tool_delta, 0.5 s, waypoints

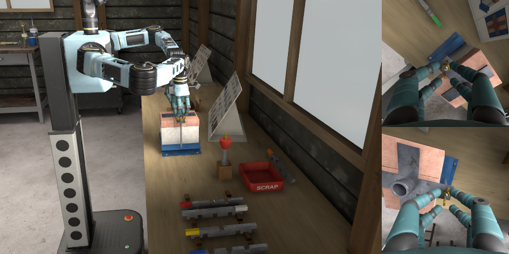R -44 485 1376, 0 100 0, 38 -1 -93, 14, tips 19 -15 131, 19 15 131, -19 15 131, -19 -14 130. L -70 484 1549, 1 100 -1, 84 -1 -55, 17, tips 18 15 130, 19 -18 131, -19 -14 130, -19 17 130. Base. Camera 677, 0 37 93, 100 0 0

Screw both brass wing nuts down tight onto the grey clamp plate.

R500500498500501352502t500500500i500502500m500501500r500499500 L500501499500502353499t500501501i500502500m500498500r500498500 B500500500
